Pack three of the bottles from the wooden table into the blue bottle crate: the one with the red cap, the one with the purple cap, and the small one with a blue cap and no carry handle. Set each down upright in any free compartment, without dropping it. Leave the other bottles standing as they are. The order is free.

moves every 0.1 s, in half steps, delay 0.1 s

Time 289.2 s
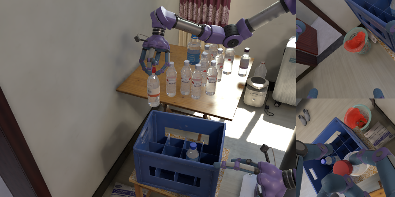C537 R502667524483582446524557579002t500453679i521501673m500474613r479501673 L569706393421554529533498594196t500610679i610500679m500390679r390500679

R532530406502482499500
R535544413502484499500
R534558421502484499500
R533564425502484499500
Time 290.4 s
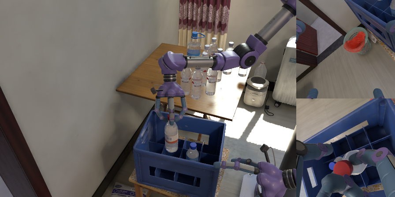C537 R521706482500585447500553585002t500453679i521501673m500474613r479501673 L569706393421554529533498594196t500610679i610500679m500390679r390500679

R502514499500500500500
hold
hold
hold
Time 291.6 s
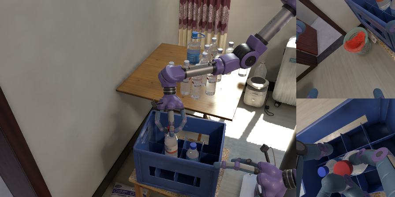C537 R520724481500585447500553585002t500453679i521501673m500474613r479501672 L569706393421554529533498594196t500610679i610500679m500390679r390500679

R505570507
R501558504
R500542500
R500528500
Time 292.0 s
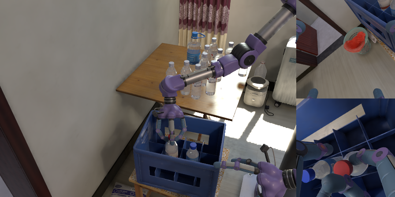C537 R521740482500585447500553585002t500453679i521501673m500474613r479501672 L569706393421554529533498594196t500610679i610500679m500390679r390500679

R501520502
R501514502
R498506501
hold
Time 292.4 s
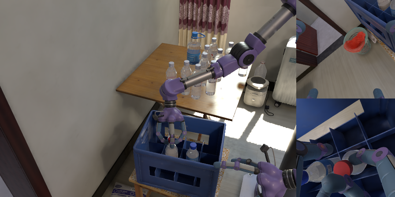C537 R521743482500585447500553585002t500453679i521500673m500474613r479500672 L569706393421554529533498594196t500610679i610500679m500390679r390500679

hold
hold
Ri507500499r493500499
hold
Ri508500499r492500499
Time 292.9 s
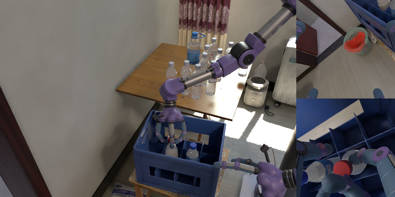C537 R521743482500585447500553585002t500453679i523500672m500474613r477500671 L569706393421554529533498594196t500610679i610500679m500390679r390500679

R502504499i508500499r492500499
Ri509500500r493500499
Ri514500504r487500504
Ri510500505r490500505
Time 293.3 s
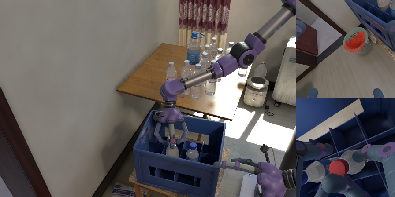C537 R521744482500585447500553585002t500453679i533500671m500474613r468500670 L569706393421554529533498594196t500610679i610500679m500390679r390500679

Ri504500504r495500504
Ri501500503r499500503
Ri501500503r499500503
Rr498500503
hold
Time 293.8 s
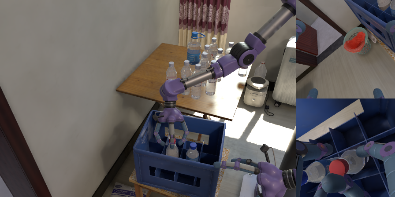C537 R521744482500585447500553585002t500453679i542500678m500474613r458500678 L570706393421554529533498594196t500610679i610500679m500390679r390500679

R500498500r499500501
R499488503503494503500
R500478504507486506500
R498464507507478508500
R497456510511470511500
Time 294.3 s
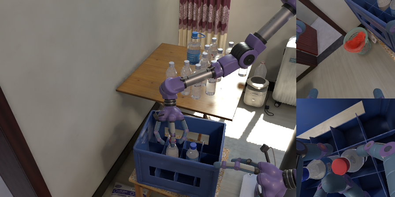C537 R521740482501586449493551586002t500453679i542500678m500474613r457500678 L570706393421554529533498594196t500610679i610500679m500390679r390500679

R495454515515464511500
R496456517516462513500
R495460519516460513500
R496468523518460512500
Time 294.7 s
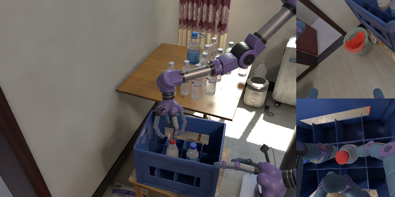C537 R520731486504591459465540585002t500453679i542500678m500474613r457500678 L569706393421554529533498594196t500610679i610500679m500390679r390500679

R493472522518460512500
R496476523516460513500
R497476525516460513500
R496478529516462513500
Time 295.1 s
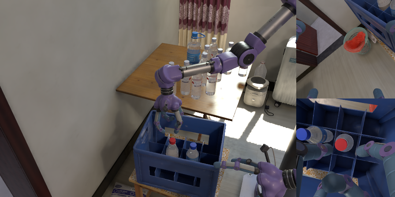C537 R519725492505596472438525574002t500453679i542500678m500474613r457500678 L569706393421554529533498594196t500610679i610500679m500390679r390500679

R496480529518462512500
R499480530518460512500
R499480530517460511500
R498482533518460508500
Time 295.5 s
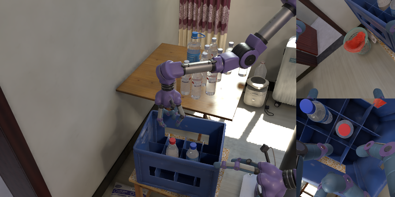C537 R519720499501599485416509554002t500453679i542500678m500474613r457500678 L570706393421554529533498594196t500610679i610500679m500390679r390500679

R498482535519460505500
R500480534519460504500
R502482533520460501500
R502482533519460499500
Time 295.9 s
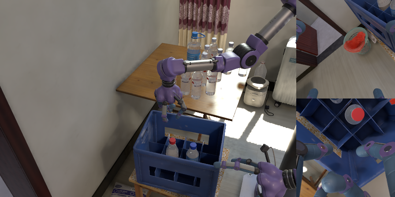C537 R518716507500600499404500527002t500453679i542500678m500474613r457500678 L570706393421554529533498594196t500610679i610500679m500390679r390500679

R502480533520460497500
R501480536520460497500
R502482533519460495500
R503484535521460492500
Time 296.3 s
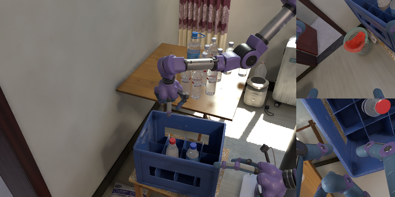C537 R519712515499599513400500496002t500453679i542500678m500474613r457500678 L570706393421554529533498594196t500610679i610500679m500390679r390500679

R503482535520462490500
R503482535521462488500
R505482535521462488500
R504482533521462488500
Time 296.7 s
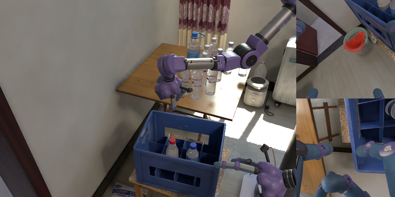C537 R520708523501596528406510468002t500453679i542500678m500474613r457500678 L570706393421554529533498594196t500610679i610500679m500390679r390500679

R505480535520464486500
R506480536522464485500
R505480535522464485500
R507480534521464483500
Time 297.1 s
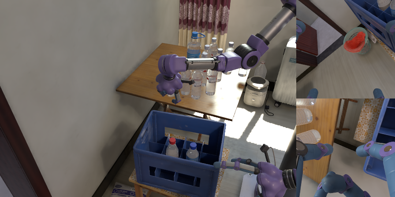C537 R521704531501591542420526446002t500453679i542500678m500474613r457500678 L569706393421554529533498594196t500610679i610500679m500390679r390500679

R507476534521464483500
R507476536521464483500
R509474535523466482500
R509472535523468481500
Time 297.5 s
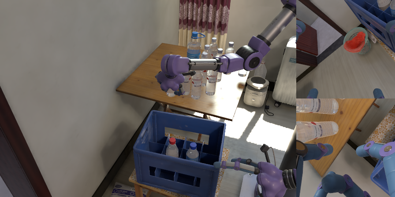C537 R522698539498583556442545432002t500453679i542500678m500474613r457500678 L570706393421554529533498594196t500610679i610500679m500390679r390500679

R511470534523468481500
R514468535524466480500
R516466537524468478500
R518462536523470476500
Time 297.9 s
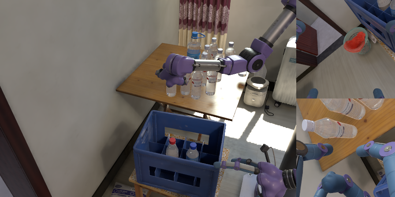C537 R525691547495573568468563430002t500453679i542500678m500474613r457500678 L570706393421554529533498594196t500610679i610500679m500390679r390500679

R520458535525472475500
R522454534525472475500
R523452536523472472500
R525450537525474471500
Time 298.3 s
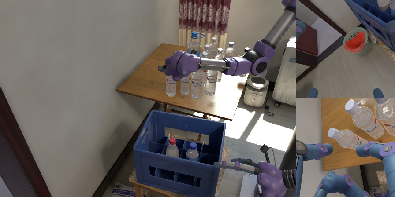C537 R529681556491562578496578438002t500453679i542500678m500474613r457500678 L570706393421554529533498594196t500610679i610500679m500390679r390500679

R527446537525478469500
R529444536524480467500
R530440538524482467500
R532440537525484465500
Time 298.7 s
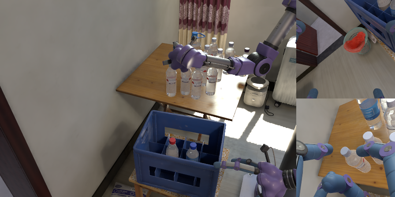C537 R535669564490550586525585453002t500453679i542500678m500474613r457500678 L569706393421554529533498594196t500610679i610500679m500390679r390500679

R532438537524486463500
R530436540522488463500
R530440540520490464500
R529446536517494468500
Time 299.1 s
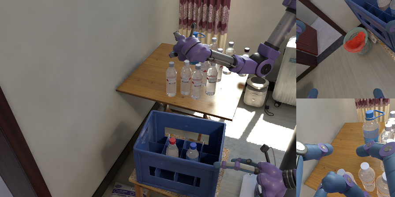C537 R542654572492538592552581471002t500453679i542500678m500474613r457500678 L570706393421554529533498594196t500610679i610500679m500390679r390500679

R522460530512496476500
R516472526509498484500
R508486516
hold
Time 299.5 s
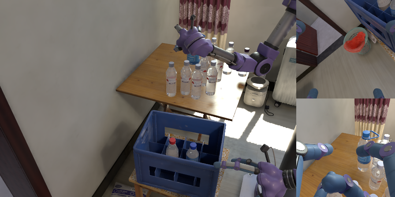C537 R546646579495531595565573479002t500453679i542500678m500474613r457500678 L570706393421554529533498594196t500610679i610500679m500390679r390500679

hold
hold
R514508503501500502500
R531516509500502506500
R554524518500504511500
